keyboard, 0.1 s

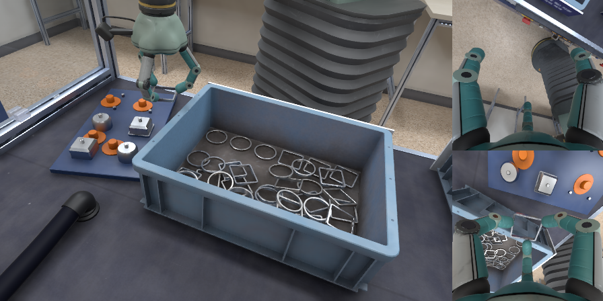R -105 297 516, -2 100 1, 32 0 95, 50, tips 0 -33 136, 30 16 136, -28 15 135. L 704 65 608, 0 100 0, -83 0 -56, 142, tips 0 82 147, 71 -41 147, -71 -41 147. Base. Camera 443, 5 65 76, 100 -7 0

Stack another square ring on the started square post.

R> a15 f13 w9 x15
